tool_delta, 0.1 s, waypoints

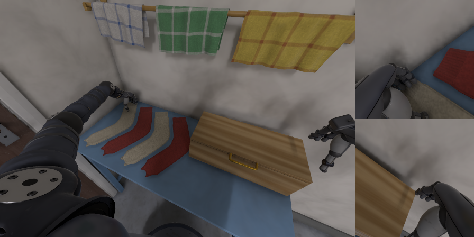R 425 355 217, 0 100 0, 42 0 91, 96, tips 15 -12 123, 21 106 124, 4 106 125, -13 107 122, -28 104 102. L -306 573 689, 0 100 1, -41 1 -91, 60, tips 15 -9 125, 21 -84 126, 4 -84 125, -12 -85 122, -27 -87 110. Base. Head 25 45. Camera 588, 0 71 71, 100 0 0

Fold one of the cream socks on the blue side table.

R500500500 L500500500499500501501t500500500i500500500m500499500r500500500 B500500500 E503499
